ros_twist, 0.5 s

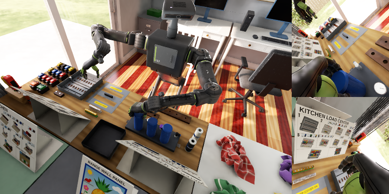R 431 -376 270, -1 -1 -100, 64 -77 0, 58, tips 15 11 124, 21 83 125, 4 84 125, -12 84 122, -27 86 109. L 486 15 166, 0 1 -100, 16 99 1, 54, tips 14 -13 125, 21 -81 125, 4 -82 125, -13 -75 122, -27 -76 109. Base. Camera 965 263 891, -63 -28 -72, -45 89 5

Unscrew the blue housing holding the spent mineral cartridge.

right_twist: {linear: {x: 0.000, y: 0.000, z: 0.000}, angular: {x: 0.00, y: 0.00, z: 0.00}}
right_gripper: {position: 0.058}
right_thumb: {thumb_x: 0.000, thumb_y: 0.000, thumb_z: 0.000}
right_index: {index_x: 0.000, index_y: 0.000, index_z: 0.000}
right_middle: {middle_x: 0.000, middle_y: 0.000, middle_z: 0.000}
right_ring: {ring_x: 0.000, ring_y: 0.000, ring_z: 0.000}
right_little: {little_x: 0.000, little_y: 0.000, little_z: 0.000}
left_twist: {linear: {x: 0.000, y: -0.007, z: 0.001}, angular: {x: 0.00, y: 0.00, z: 1.33}}
left_gripper: {position: 0.038}
left_thumb: {thumb_x: 0.000, thumb_y: 0.000, thumb_z: 0.000}
left_index: {index_x: 0.001, index_y: 0.002, index_z: 0.001}
left_middle: {middle_x: 0.000, middle_y: 0.000, middle_z: 0.000}
left_ring: {ring_x: 0.000, ring_y: 0.000, ring_z: 0.000}
left_little: {little_x: 0.000, little_y: 0.000, little_z: 0.000}
cmd_vel: {linear: {x: 0.000, y: 0.000}, angular: {z: 0.000}}
